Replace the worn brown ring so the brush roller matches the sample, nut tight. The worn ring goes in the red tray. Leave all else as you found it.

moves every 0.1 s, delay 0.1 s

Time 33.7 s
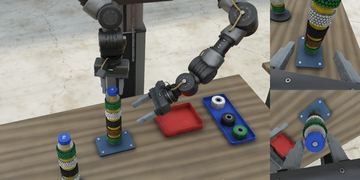C540 R480716502500600500401500513047e434608519 L500746506415550483480500598080e598672552

R499500500500553500500
R500500500500555500500
R500500500500556500500
R500501501500557500500e495510497
R500500500500556500500
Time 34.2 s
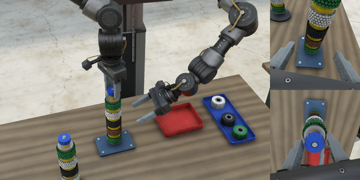C540 R480716502500600500452500588047e430614518 L500746506415550483480500598080e598672552

R500500501500555500500
R500500501500556500500
R500500500500557500500
R500501500500557500500e497510498
R500500500500556501500
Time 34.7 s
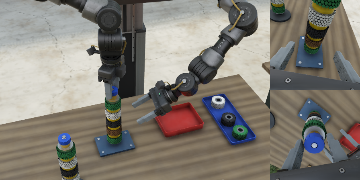C540 R480716502501600500548500588047e427619516 L500746506415550483480500598080e598672552

R500500500500556501500
R500500500500556500500
R500501500500556500500e497506499
R500500500500556500500e501496501
R500500501500556500500
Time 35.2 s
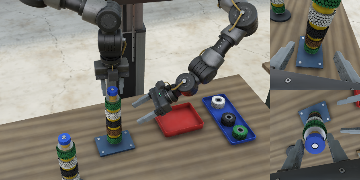C540 R480717502500600500600500498047e426623515 L500746506415550483480500598080e598672552

R500499501500555501500e499504499
R500500500500555501500e501498500
R501500500500557500500
R500501501500557500500e499500500
R500500500500556500500e500498500
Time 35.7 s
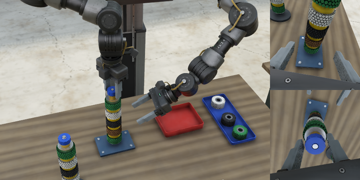C540 R480717502500600500553500415047e425624515 L500746506415550483480500598080e598672552

R500500500500556500500
R500500500500556500500e501499500
R499500500500556500500e501497501
R500500500500556500500
R500500501500556500500e500501500
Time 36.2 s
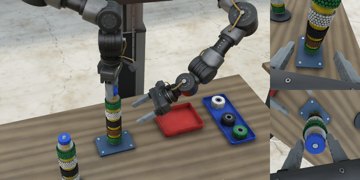C540 R480717502500600500458500409047e425624515 L500746506415550483480500598080e598673552

R500499500500557500500e501498500
R500500500500556500500
R500501500500552500500
R500500500500535500500
hold
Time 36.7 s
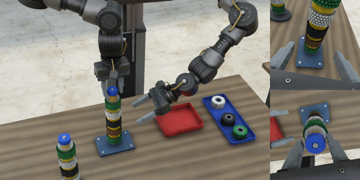C540 R480717502500600500403500475047e425626515 L500746506415550483480500598080e598672552

hold
R500500501500500500460
R500500501500500500460
R500500500500500500460
R501500500500499500490
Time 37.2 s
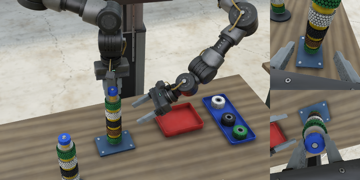C540 R480717502500600500403500478034e425626515 L500746506415550483480500598080e598672552

R501500500500499500490
R501500500500500500490
hold
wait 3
R501500500500478500500
R501500500500455500500e503491501
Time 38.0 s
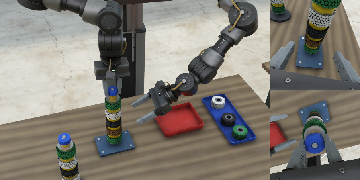C540 R480717502500600500403500475034e425626515 L500746506415550483480500598080e598672552

R501500500500444500500
R501500500500443500500e504487502
R501500500501444500500
R501500501501444500500
R501500501500443500500e505490502
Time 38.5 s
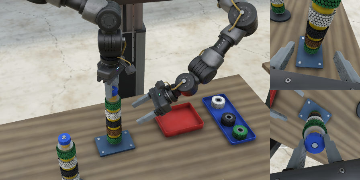C540 R480717502500600500465500406034e426621516 L500746506415550483480500598080e597672552

R501500501500442500500
R501500501500443500500
R501500501500443500500e508488503
R501500502500444500500
R501500502500444500500
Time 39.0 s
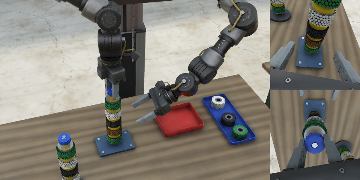C540 R480717501500600500560500420034e429616517 L500746506415550483480500598080e598672552

R501500502500444500500
R501500502500443500500e503497501
R501500502500444500500
R501500502500443500500e500503499
R501500502500443500500
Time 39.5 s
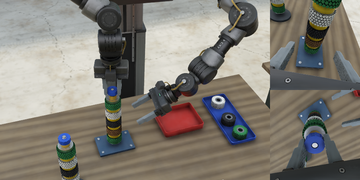C540 R480717501500600500600500507034e431612518 L500746506415550483480500598080e598672552

R500500502500443500500e499503499
R500500502500443500500
R500500502500445500500e499501500
R500500502500444500500e499501500
R500500502500444500500
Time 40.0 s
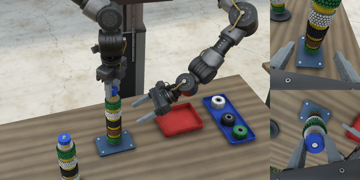C540 R480716501500600500548500587034e431613518 L500746506415550483480500598080e598672552

R500499502500444500500e498502499
R500499501500444500500
R500499501500444500500e498499500
R499498501500444500500
R500498501500443500500
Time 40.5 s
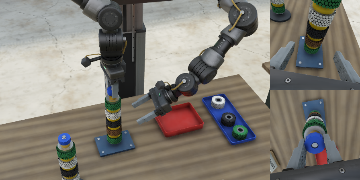C540 R480716502500600500453500588034e431613518 L500746506415550483480500598080e598672552

R500497501500444500500
R500497501500444500500
R500496500500447500500
R500496500500466500500
R500496500500486500500
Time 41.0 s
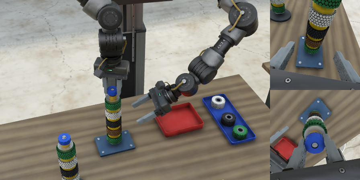C540 R480716502500600500401500513034e434608519 L500746506415550483480500598080e598672552

hold
hold
R500496500500500500513
hold
hold
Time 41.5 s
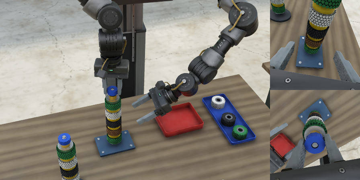C540 R480716501500600499400500508044e434608519 L500746506415550483480500598080e598672552

R500501501501500500500
R500502501501504500500
R500501501500522500500
R500500500500541500500
R499501500500553500500
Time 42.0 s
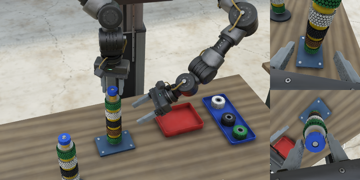C540 R480715502500600500407500536047e433609519 L500746506415550483480500598080e598672552

R499501500500555500500
R500501500500555500500
R500501500500554500500
R500501501500555500500
R500501501500556500500
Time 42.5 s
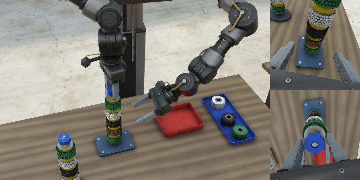C540 R480716502500600500468500595047e429614517 L500746506415550483480500598080e598672552

R500501500500556500500
R500501500500552500500e498509498
R500500500500533500500
hold
hold
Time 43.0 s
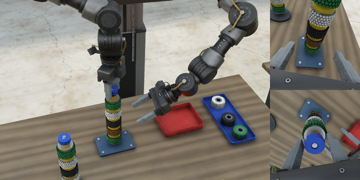C540 R480716502501600500545500589047e427619516 L500746506415550483480500598080e598672552

R500500501500500501460
R500500500500500501460
R500500500500500500460
R501500501500500499490
R501500501500500500490
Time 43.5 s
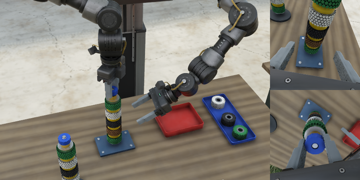C540 R480716502500600500545500589035e427619516 L500746506415550483480500598080e597672552

R501500501500499500490
hold
hold
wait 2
R501500501500479500500
R501500501500457500500
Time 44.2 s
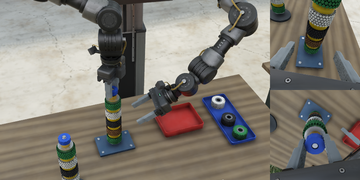C540 R480716502500600500536500593035e427619516 L500746506415550483480500598080e597672552

R501499501500445500500
R501499501500444500500e505488503
R501498501500444500500
R501498501501445500500
R501498501501445500500
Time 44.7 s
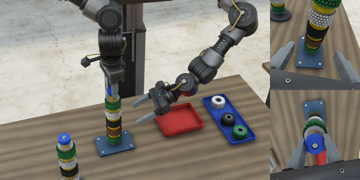C540 R480716501500600500452500587035e430615517 L500746506415550483480500598080e598672552

R501497502500444500500e507486504
R501497502500444500500
R501497501501449500500
R500498501501467500500
hold
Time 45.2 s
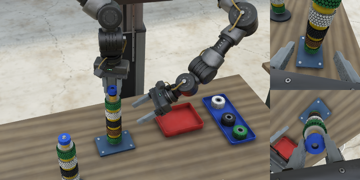C540 R480715502500600500401500513035e433609519 L500746506415550483480500598080e598672552

hold
R500499501500500500500
hold
R500499501500501500500 L500500501500500500494
R500494501500504500500
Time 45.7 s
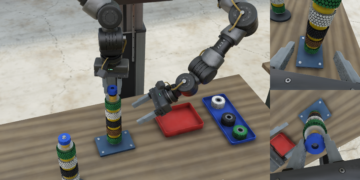C540 R480715502500600500400500508035e433608519 L500746506415550483480500598080e598672552

R500488501500507500500
R500480501500511500500 L500499500
R499476501500514500500
R494478500500515500500
R486483498500515500500 L499500500
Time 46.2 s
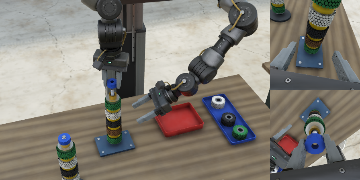C540 R480707502500600500403500524035e431604521 L500746506415550483480500598074e597672552

R476491496500515500500 L494501499
R466497495500515500500e471496504 L488503498
R456501495500517500500e461504503 L479505496
R451502494500518500500e453511503 L472506495
R447503493500519500500e451514505 L468506494
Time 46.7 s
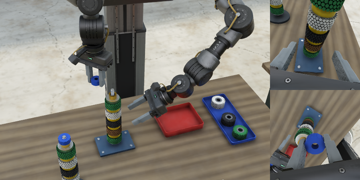C540 R464704500500600500414500551035e418602523 L494747505415550483480500598074e594674551

R449503493500519500500e453516507 L468505493500499500500
R456502495500517500500e461514508 L472503494
R464501496500514501500 L476502496
R474500497500510501500 L482501497
R483500498500506500500 L487500497
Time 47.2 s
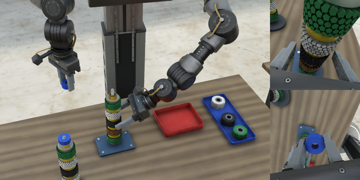C540 R441705497500600500432500574035e396609526 L479749502415550482479500598074e580678548

R492500499500503500500 L493499498
hold
hold
L500500501500500500460
L500500501500500500460
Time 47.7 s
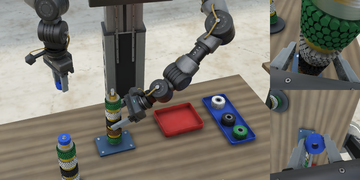C540 R438705496500600500435500576035e392609527 L477749501415550482479500598074e577678548

L500500501500500500460
L500500500500500500460
L500500500500500500460
L500500500500500500490
L500500500500500500490
L500500500500500500490
hold
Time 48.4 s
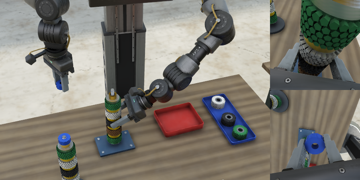C540 R438705496500600500435500576035e392609527 L477749501415550482479500598056e576678548

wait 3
L500496500
L500490500
L500481500
L500475500
L500467500
L500460500
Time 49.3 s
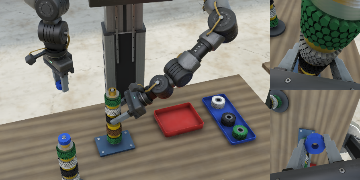C540 R438705496500600500435500576035e392609527 L477742501415550482479500598056e580672546

L501455500
L501453500
L500451501e510465494
L500452501
L500456501
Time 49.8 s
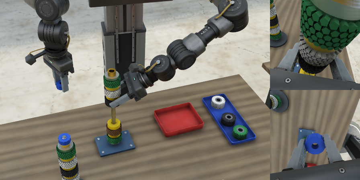C540 R438705496500600500435500576035e392609527 L477718501415550482479500598056e586655543

L500461501
L500469502
L499476504
L498486509500502500500
L497494514500503500500
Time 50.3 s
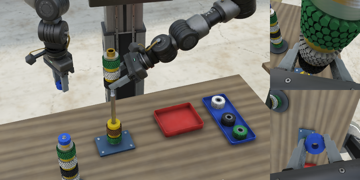C540 R438705496500600500435500576035e392609527 L477703502415550482479500598056e588647543

L496504520500504500500
L494511526500504501500
L493517533500505501500
L492521537500506500500e499513501
L492525539500506500500e497515501
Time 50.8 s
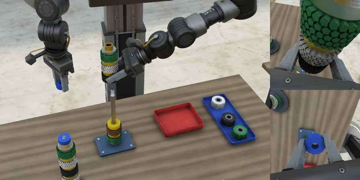C540 R438705496500600500435500576035e392609527 L474707515414550489487500599056e589650543

L492528538501506500500
L493532534500506500500
L494536530500506500500
L496540524500504500500
L497544517
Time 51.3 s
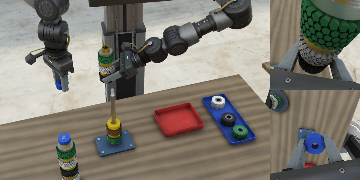C540 R438705496500600500435500576035e392609527 L470721531413550497496500600056e587660544

L498546510
L499546505
L500547502
L501547500e488529510
L501548500e486529510
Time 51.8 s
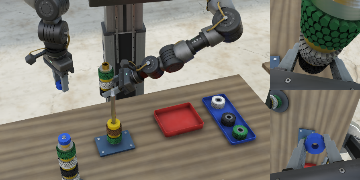C540 R438705496500600500435500576035e392609527 L469747536413550498498500600056e581680550

L500545500e485528511
L500543500
L500539500
L501533500
L500525501
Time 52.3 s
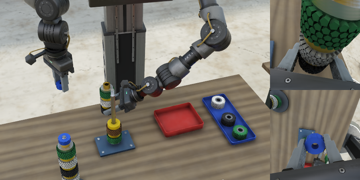C540 R438705496500600500435500576035e392609527 L469770536413550498498500600056e573694556

L501518500
L500513500
L500511500
L500509501
hold
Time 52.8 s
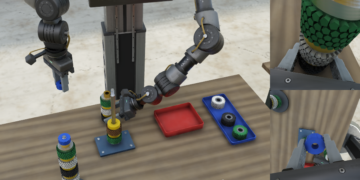C540 R438705496500600500435500576035e392609527 L469778536413550498498500600056e570698559

hold
L501501500
hold
hold
L501501500500500500518
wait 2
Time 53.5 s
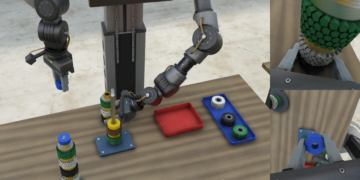C540 R438705496500600500435500576035e392609527 L469779536413550498498500600056e570699559

hold
hold
L505499500
L512498500
L522496500
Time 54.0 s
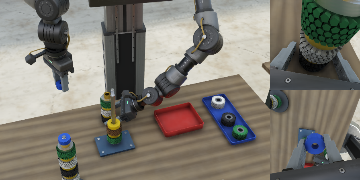C540 R438705496500600500435500576035e392609527 L470779536413550498498500600074e570699559

L529494501
L536493500
L538491497
L533489490500499499500
L524486482501497497500
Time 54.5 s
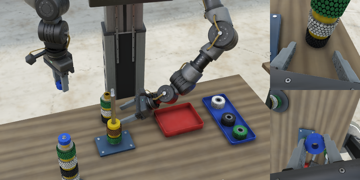C540 R438705496500600500435500576035e392609527 L487775535414550498497500600074e584694559

L516482471501495496500
L512479462501493495500
L511477457501493494500
L510476456501492493500
L506479461500493493500
